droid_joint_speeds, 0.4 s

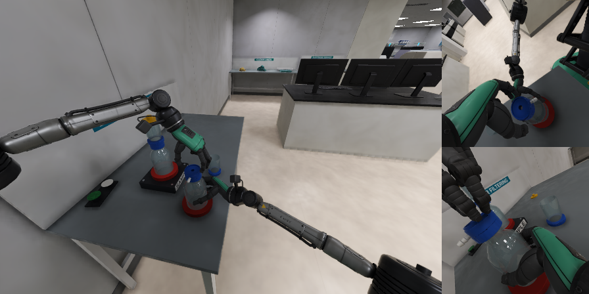R joints 50 21 -68 80 -82 16 -156, 519 148 73, -22 91 -34, 97 23 0, 78, tips 15 0 124, 21 93 126, 4 94 125, -12 95 122, -27 89 109. L joints 103 46 -92 86 118 -77 -58, 519 152 208, 1 14 -99, 9 99 14, 67, tips 15 -5 124, 24 -88 125, 7 -87 126, -10 -40 63, -21 -39 58. Torso joints 242. Base. Camera 148 9 534, 83 9 -55, 10 -99 -1

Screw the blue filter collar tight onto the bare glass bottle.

[-0.01, 0.00, 0.01, -0.01, 0.01, 0.01, -0.02, 0.34, 0.000, 0.000, 0.000, 0.000, 0.000, 0.000, 0.000, 0.000, 0.000, 0.000, 0.000, 0.000, 0.000, 0.000, 0.000, 0.25, 0.30, -0.27, 0.67, -0.87, 0.59, 2.35, 0.30, 0.000, 0.000, 0.000, 0.000, 0.000, 0.000, 0.000, 0.000, 0.000, 0.000, 0.000, 0.006, -0.001, 0.000, 0.002, 0.002, 0.000, 0.000, 0.000]
